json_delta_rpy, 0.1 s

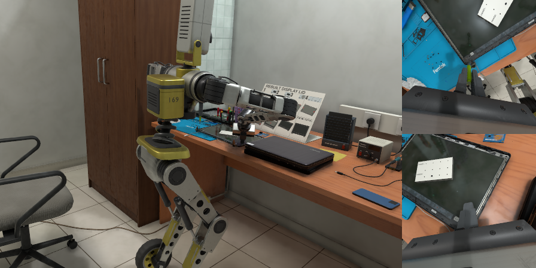R 406 46 772, 37 50 -78, 79 -61 -2, 0. L 301 317 868, -1 3 -100, -56 -83 -2, 10. Base. Camera -671 -1324 1320, 49 82 -29, 86 -50 4

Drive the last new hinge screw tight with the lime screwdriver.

{"left": {"position": {"x": -0.1, "y": 0.0, "z": 0.7}, "rotation": {"roll": 0.0, "pitch": 0.0, "yaw": 0.4}, "grip": 0.00}}
